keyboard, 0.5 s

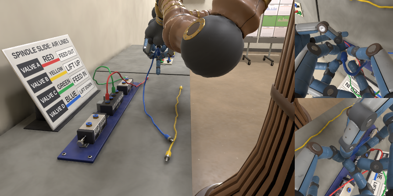R 50 215 1015, -4 64 -76, -100 -1 5, 0, tips 0 -9 162, 115 0 177, 0 9 162, -115 0 177. L 48 187 996, -7 76 65, 67 51 -53, 33, tips 0 24 179, 28 0 179, 0 -29 179, -28 0 179. Base. Camera 414, 0 38 93, 100 0 0

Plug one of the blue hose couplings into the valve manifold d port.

R> thumb 0 -2 2 middle 0 4 4 L> x19 thumb 0 -9 0 index -9 0 0 middle 0 7 0 ring 7 0 0
